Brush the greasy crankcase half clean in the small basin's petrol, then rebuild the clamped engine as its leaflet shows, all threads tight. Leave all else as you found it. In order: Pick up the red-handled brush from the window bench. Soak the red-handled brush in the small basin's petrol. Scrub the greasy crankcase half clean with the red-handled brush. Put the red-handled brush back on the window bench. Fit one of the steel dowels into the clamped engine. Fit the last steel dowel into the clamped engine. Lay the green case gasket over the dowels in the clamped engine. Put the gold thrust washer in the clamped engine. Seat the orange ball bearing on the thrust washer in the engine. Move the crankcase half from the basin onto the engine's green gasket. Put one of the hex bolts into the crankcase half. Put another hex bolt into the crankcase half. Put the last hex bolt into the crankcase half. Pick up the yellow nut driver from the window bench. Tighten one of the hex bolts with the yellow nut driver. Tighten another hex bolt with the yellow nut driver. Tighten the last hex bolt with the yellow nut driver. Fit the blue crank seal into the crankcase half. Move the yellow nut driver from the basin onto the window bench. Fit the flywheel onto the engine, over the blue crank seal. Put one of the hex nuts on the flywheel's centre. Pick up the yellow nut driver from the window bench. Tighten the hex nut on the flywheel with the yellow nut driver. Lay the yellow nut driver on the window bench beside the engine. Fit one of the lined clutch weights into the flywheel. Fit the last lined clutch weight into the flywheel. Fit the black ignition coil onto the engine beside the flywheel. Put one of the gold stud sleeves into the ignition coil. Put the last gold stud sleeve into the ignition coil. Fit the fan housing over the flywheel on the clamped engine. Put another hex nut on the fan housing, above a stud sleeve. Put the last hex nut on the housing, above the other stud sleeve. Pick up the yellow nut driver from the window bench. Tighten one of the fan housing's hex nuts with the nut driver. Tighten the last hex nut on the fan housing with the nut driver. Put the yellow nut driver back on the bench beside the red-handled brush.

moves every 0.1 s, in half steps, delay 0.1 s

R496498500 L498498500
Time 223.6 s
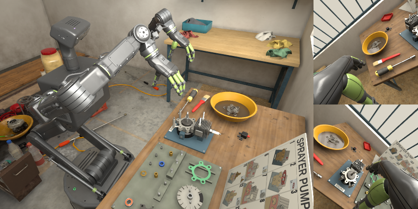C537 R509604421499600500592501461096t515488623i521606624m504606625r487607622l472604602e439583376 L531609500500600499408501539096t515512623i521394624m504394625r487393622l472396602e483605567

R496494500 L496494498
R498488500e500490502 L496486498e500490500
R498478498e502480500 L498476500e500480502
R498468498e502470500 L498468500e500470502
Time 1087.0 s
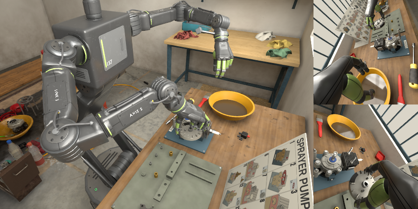C537 R530626384501600501597498524078t515503625i524596627m506595625r490543556l478542551e441592339 L571611463501600499497501600046t515484624i524423625m507422625r490460566l479461559e533564552

R502478575502428498500 L496498502500500500500
R502480575500428498500
R504484575500430498500
R505490571500430500500 L498498500
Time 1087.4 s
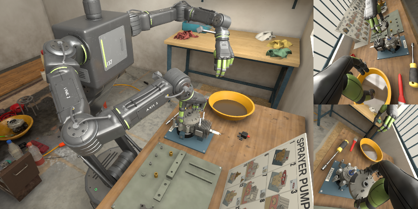C537 R531621403502600502566498575078t515503625i524596627m506595625r490543556l478542551e452591343 L572610464501600499499501600046t515484624i524423625m507422625r490460566l479461559e534564552

R502506559500436500500t501528498i499491501m501481498
R499520544500446498500
R498518524502468500500
hold
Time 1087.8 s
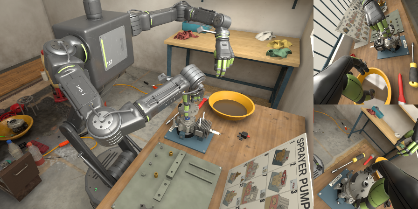C537 R532624415502600502527498596077t515503625i524595627m506595625r490543556l478542551e464593352 L572611464501600499499501600046t515484624i524423625m507422625r490460566l479461559e534564552

R496496498500498498500
R496496498500500498500
hold
R498496500500504500500
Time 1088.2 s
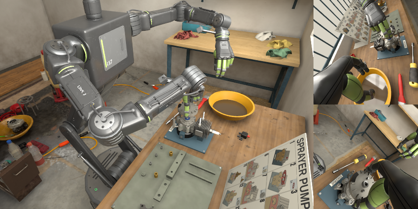C537 R532624415502600502525497597077t515503625i524595627m506595625r490543556l478542551e465594353 L572610464501600499499501600046t515484624i524423625m507422625r490460566l479461559e534563552

R498490500500522500500
R498486498500542500500
R496490498500556500500e476492477
R496496500498566500500
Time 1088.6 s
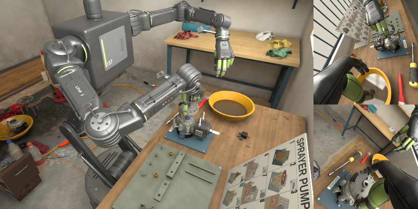C537 R532623415501600502546497589077t515503625i524595627m506595625r490543556l478542551e463593351 L572611464501600499499501600046t515484624i524423625m507422625r490460566l479461559e534564552

R498496500498570498500
R500496502500570498500
R500498502502570500500
R498496500500572500500
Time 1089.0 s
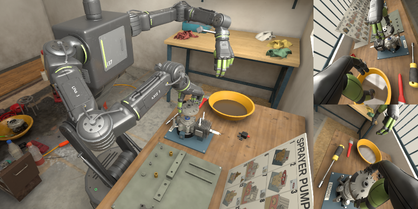C537 R532623415502600501584498554077t515503625i524595627m506595625r490543556l478542551e459593348 L572610464501600499499501600046t515484624i524423625m507422625r490460566l479461559e534564552

R498496500500572498500
R498496502500570498500
R498496500500570500500t502528498m500481498
R498498500500570500500
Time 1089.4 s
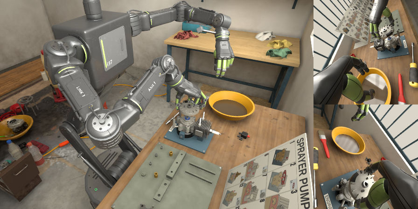C537 R532623416502600501600498503077t515503625i524595627m506595625r490543556l478542551e463595351 L572611464501600499499501600046t515484624i524423625m507422625r490460566l479461559e534564552

R498498502500570500500
R498498502498570502500e549502551
R498496500498570502500e550478543
R498496500498570500500e550460539
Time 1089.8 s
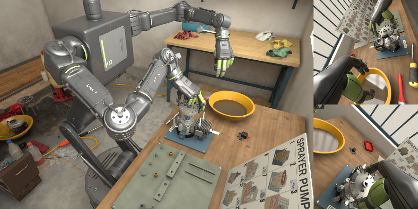C537 R533624416501600501588499452077t517503625i524595627m506595625r490543556l478542551e472597361 L572610464501600499499501600046t515484624i524423625m507422625r490460566l479461559e534564552

R498498500500570500500e551434533
R498496498500570500500
R498494496500570500500t499528498
R498494498500570500500
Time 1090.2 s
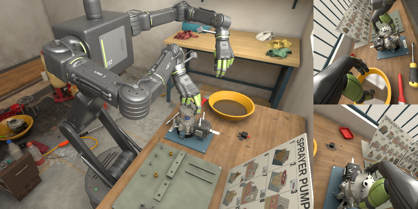C537 R533624416501600501551500414077t517503625i524595627m506595625r490543556l478542551e483583368 L572611464501600499499501600046t515484624i524423625m507422625r490460566l479461559e534564552

R498494500500570500500
R498494500500568500500
R498496498500568500500
R498496498500568500500
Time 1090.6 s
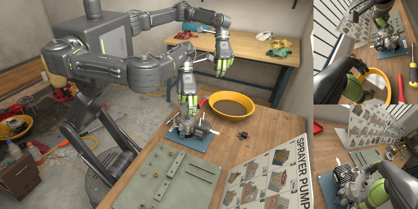C537 R533624416500600501500501400077t516503625i524595627m506595625r490543556l478542551e490568378 L572611464501600499499501600046t515484624i524423625m507422625r490460566l479461559e534564552

R498496500502562500500
R496498500502552500500
R496498500500532500500
hold
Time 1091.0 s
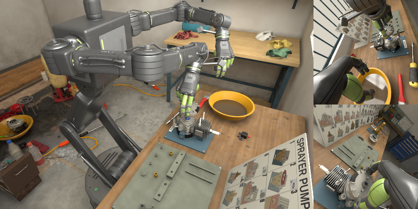C537 R533624416500600502457501410077t516503625i524595627m506595625r490543556l478542551e492563385 L572611464501600499499501600046t515484624i524423625m507422625r490460566l479461559e534564552

hold
hold
Rt498528498
R496496498
hold
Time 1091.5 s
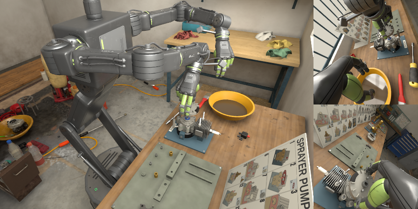C537 R533624416500600501456501410077t516503625i524595627m506595625r490543556l478542551e493563385 L572611464501600499499501600046t515484624i524423625m507422625r490460566l479461559e534564552

hold
hold
R494508501500498500500
R493518505
